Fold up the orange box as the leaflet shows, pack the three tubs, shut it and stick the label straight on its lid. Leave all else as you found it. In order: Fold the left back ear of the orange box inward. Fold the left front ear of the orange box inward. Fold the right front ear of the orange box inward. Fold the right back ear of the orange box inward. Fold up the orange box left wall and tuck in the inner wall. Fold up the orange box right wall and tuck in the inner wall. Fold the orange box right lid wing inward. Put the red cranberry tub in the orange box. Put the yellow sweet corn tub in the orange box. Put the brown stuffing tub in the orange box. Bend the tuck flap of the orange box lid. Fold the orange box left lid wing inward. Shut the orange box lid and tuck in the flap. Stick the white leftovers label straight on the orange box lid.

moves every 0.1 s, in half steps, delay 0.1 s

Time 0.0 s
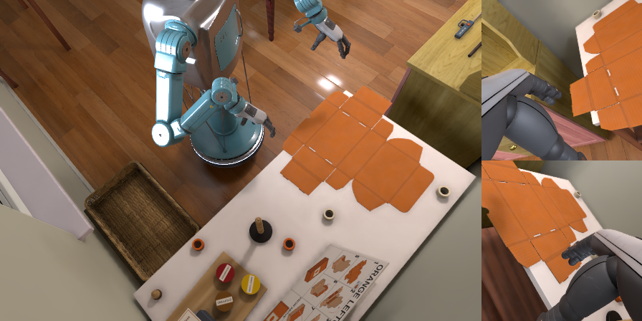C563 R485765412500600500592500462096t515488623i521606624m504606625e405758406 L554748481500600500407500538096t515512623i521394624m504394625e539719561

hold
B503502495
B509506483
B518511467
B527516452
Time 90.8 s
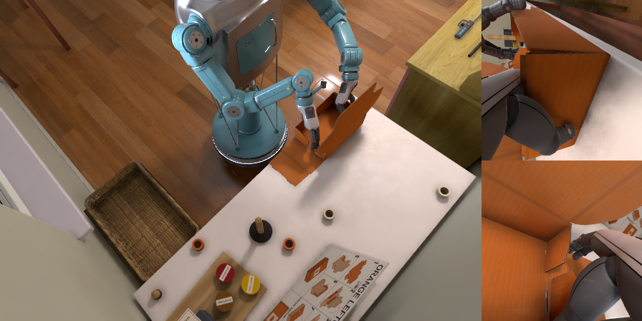C563 R535790418494600497523499403096t514477617i521616618m504617619e464770442 L580798443547577457571495570004t515462621i520443623m504443623e567763549

L498508499500502503500
hold
hold
Rt504501501 L498512499497500498500
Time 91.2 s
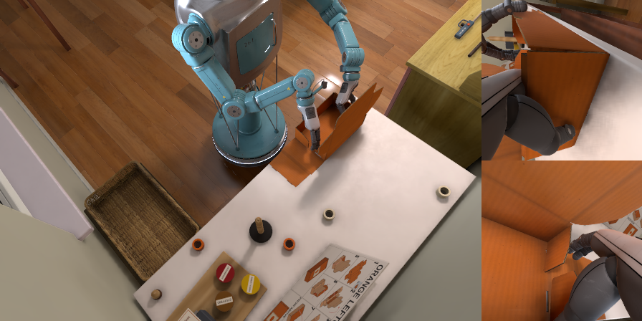C563 R535789418494600497523499403096t514477617i521616618m504617619e465770442 L580798443547577457571496570004t515462621i520443623m504443623e567763549

L498516499492498494500
Rt504501501 L497520500492496491500
L497524500492498491500
L497526500492500491500
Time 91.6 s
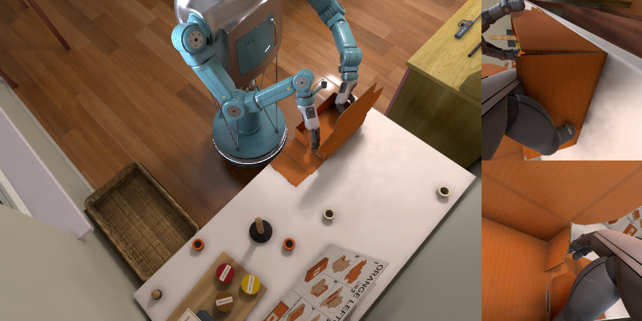C563 R535789418494600497522499403096t515477617i521616618m504617619e465770442 L580798443551573454569496572004t515462621i520443623m504443623e565764551

L497530500492500491500
Rt504501500 L496532502490502490500
L496534502
L496536502491502488500
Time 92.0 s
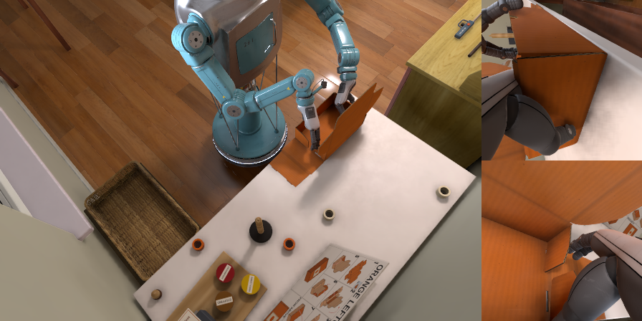C563 R535789418494600497522499403096t515477617i521616618m504617619e465770442 L580797443552572454569497573004t515462622i520444623m504443623e565765551

hold
hold
hold
hold
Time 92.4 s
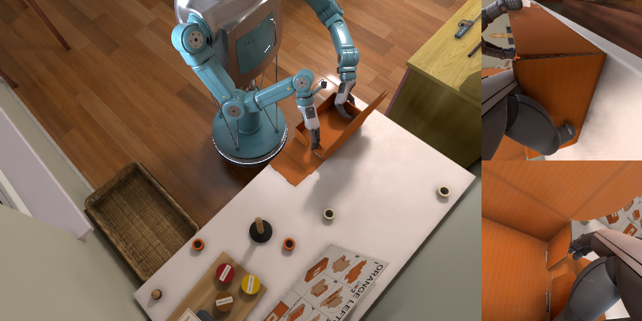C563 R535789418494600497523499403096t515478617i521616618m504617619e465770442 L580798443553572454569496573004t515462621i520443623m504443623e564765551

Rt504500500
Rt503499500 L499536502t503482493i500510496m500502499
Lt502486495i500507497m500501499
L498538503t502489497i500505498m501500500
Lt502491497i500504498
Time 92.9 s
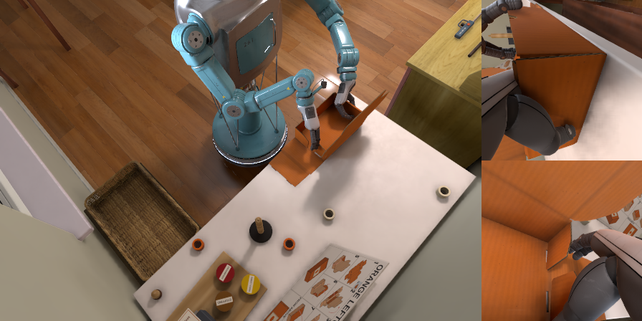C563 R535789418494600497523499403096t515477617i521616618m504617619e465770442 L580798443553571454569496573005t515462622i520443624m504442623e564765551

Lt502493498i500503499m500499501
Lt502494498i500502499
hold
L498536503t501495499i500502499m500499500
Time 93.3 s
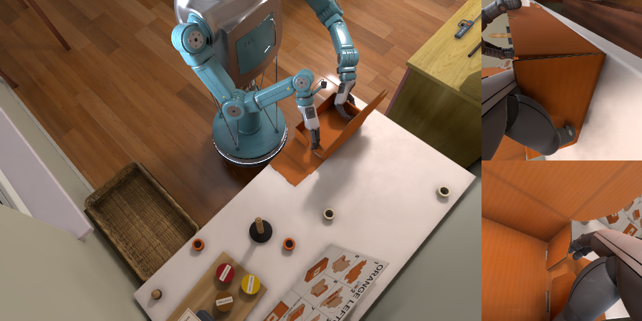C563 R535789418494600497522499403096t515477617i521616618m504617619e465770442 L580798443553571454568496573007t515463622i520442624m504441624e564765551

hold
Lt501494499i500503500m500501500
R502490497 L498532503493504492500t502487496i500507498m500504499
R500470497 L500524503498504496500t503483494i500509496m500505498
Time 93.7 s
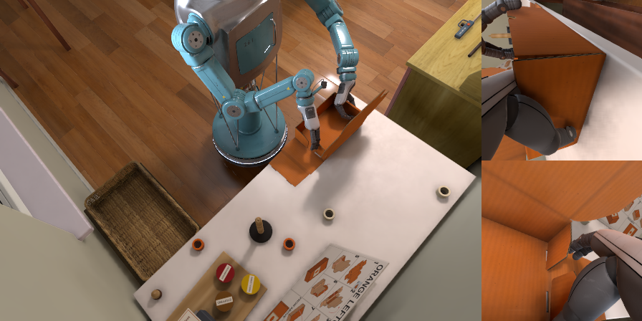C563 R534788418494600497522499403096t517477617i521616618m504617619e465770442 L579798442552572454569497572006t514463622i521444624m504442624e564765551

R498454499 L502516501500504500500t503482493i500510496m500505498
R497446498500500500500t499500500e524494525 L500506500503502502500
R490456497498496496500t498500500e509506534 L496502505503502502500t503483494m500504499
R477474501498490489500t497500500e475518514 L488502513
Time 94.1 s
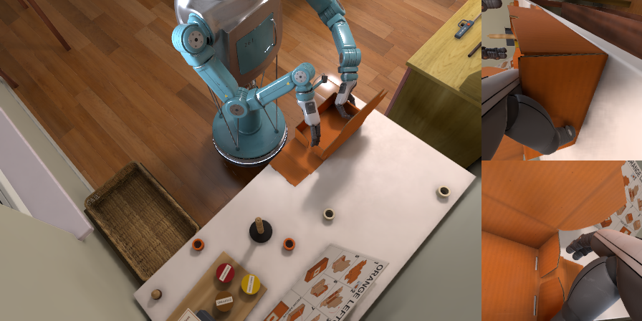C563 R533778418497600497524498403096t517477617i521616618m504617619e468770445 L579798443550575456570496572005t514462622i521443624m504442624e566764550

R467486498497486483500 L477504521498500499500t503483494i499512496m500505498
R464490498498484479500 L475504524498498499500
R466490499498484479500 L477504525
R467490501497484480500 L477504525e484512525
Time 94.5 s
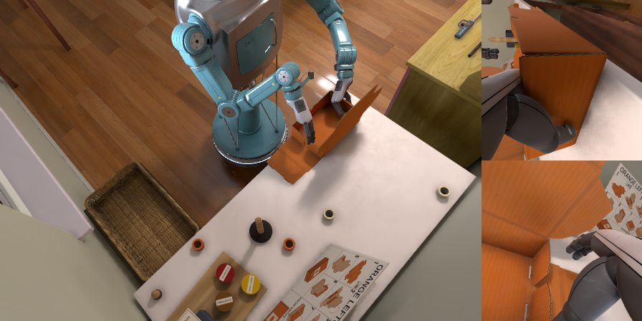C563 R527776417510599496533493406096t515477617i521616618m504617619e456775445 L575798447551574456569496572005t514462623i521443625m504442624e564765554

R466490499495484479500 L477504525500498500500
R466490499495484479500e426514493 L475504524
R473492500499486484500e439506485 L480504520
R487496500500492493500
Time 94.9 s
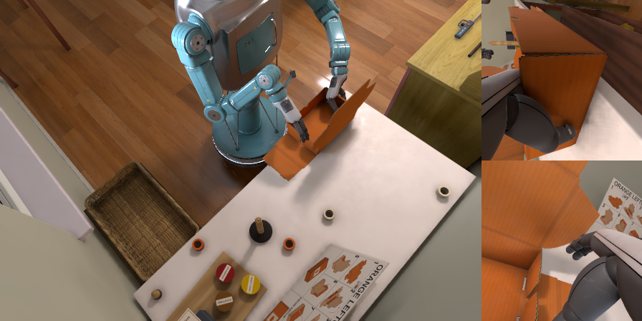C563 R521773417525597496542485411096t515477617i521616618m504617619e443778443 L571798451551574457568496573005t514462623i521443625m504442624e561767559

R497500500
Li499513495m501506498
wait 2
Rt500501501i500499501
Rt500504503i500495504m500497502
